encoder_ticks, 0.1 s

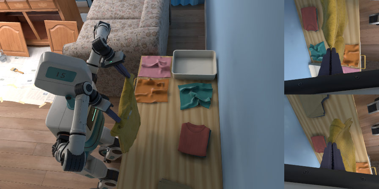R joints 141 28 -76 109 -58 106 -154, 319 -87 430, 41 -1 -91, -80 47 -37, 3. L joints 157 50 -95 116 -53 103 -21, 318 202 430, 41 0 -91, -91 0 -41, 3. Torso joints 306. Base. Camera 656 -701 1493, -18 58 -79, 98 14 -11
3649,2365,1182,3284,1382,3257,300,3,3831,2621,972,3370,1446,3217,1808,3,306,0,0,2048

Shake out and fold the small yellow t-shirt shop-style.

3636,2362,1174,3292,1446,3244,359,0,3820,2631,963,3382,1502,3234,1819,0,306,0,0,2048
